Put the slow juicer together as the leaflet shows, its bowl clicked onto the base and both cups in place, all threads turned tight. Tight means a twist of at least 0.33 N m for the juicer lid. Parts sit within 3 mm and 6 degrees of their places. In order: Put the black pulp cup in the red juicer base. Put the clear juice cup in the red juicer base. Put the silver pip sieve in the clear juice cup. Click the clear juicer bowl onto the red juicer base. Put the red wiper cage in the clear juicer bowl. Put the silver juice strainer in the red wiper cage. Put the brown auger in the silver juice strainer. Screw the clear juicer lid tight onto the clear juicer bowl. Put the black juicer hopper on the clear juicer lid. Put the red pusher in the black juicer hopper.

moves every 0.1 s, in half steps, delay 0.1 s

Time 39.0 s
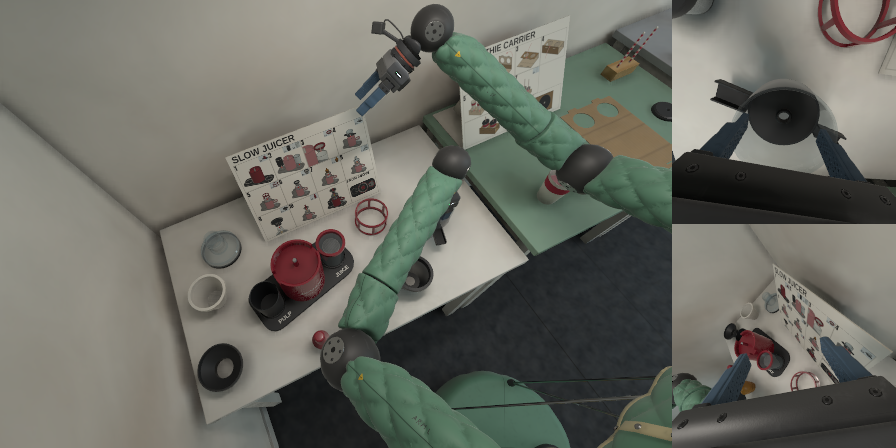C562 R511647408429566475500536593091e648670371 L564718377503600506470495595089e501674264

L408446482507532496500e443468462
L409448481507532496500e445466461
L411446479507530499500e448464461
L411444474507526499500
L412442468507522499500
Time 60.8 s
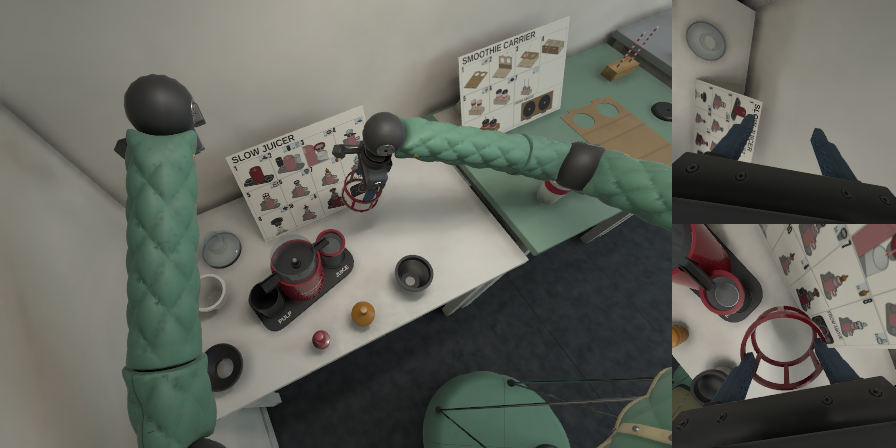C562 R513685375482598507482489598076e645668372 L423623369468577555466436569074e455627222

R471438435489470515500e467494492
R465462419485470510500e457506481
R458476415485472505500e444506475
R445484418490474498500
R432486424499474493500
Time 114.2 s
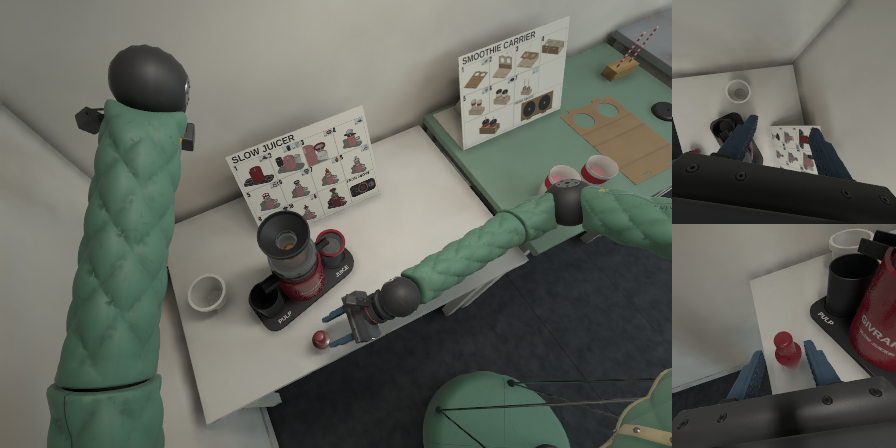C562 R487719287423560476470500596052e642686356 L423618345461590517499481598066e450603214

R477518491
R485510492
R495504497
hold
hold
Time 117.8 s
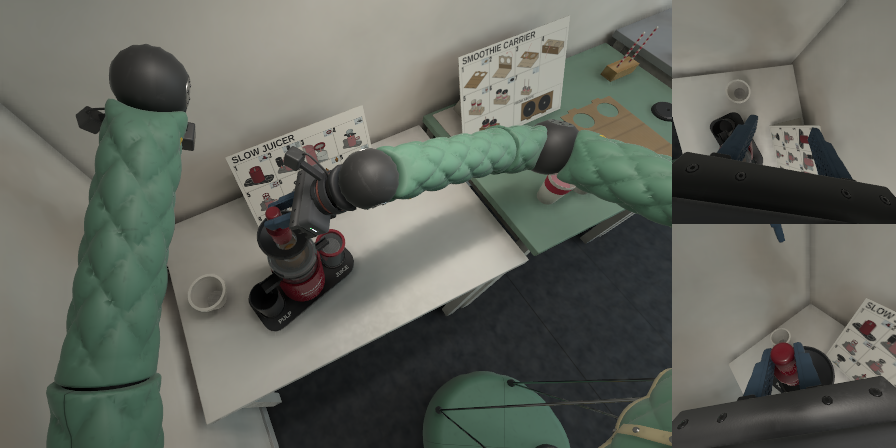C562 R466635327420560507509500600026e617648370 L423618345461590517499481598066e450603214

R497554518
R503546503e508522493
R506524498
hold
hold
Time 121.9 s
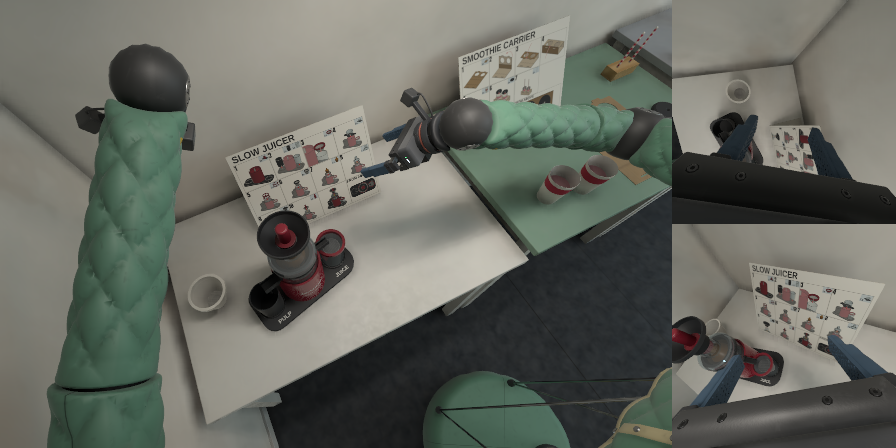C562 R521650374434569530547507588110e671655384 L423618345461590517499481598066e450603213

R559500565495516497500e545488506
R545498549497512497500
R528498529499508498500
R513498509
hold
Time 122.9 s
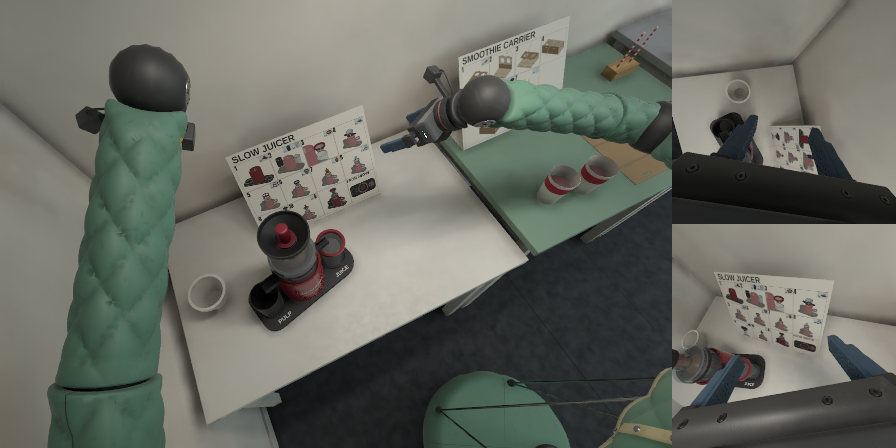C562 R532651388440572535558509581110e684652385 L423618345461590517499481598066e450603213

hold
hold
hold
hold
hold
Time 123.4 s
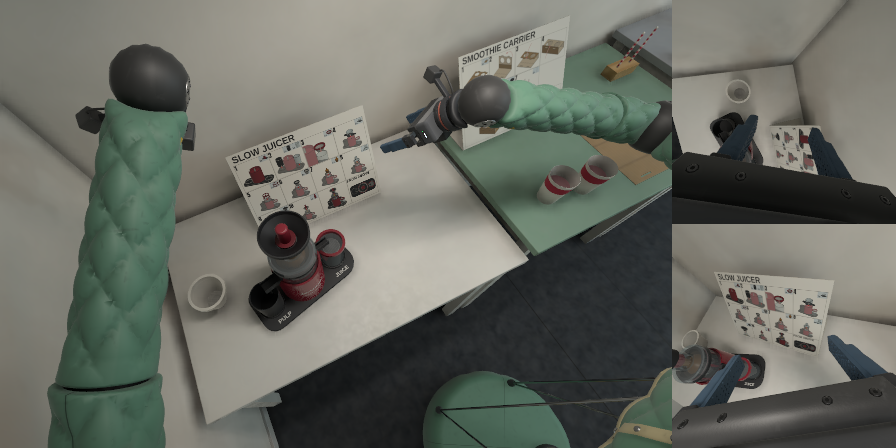C562 R532651388440572535558509581110e684652385 L423618345461590517499481598066e450603213

done
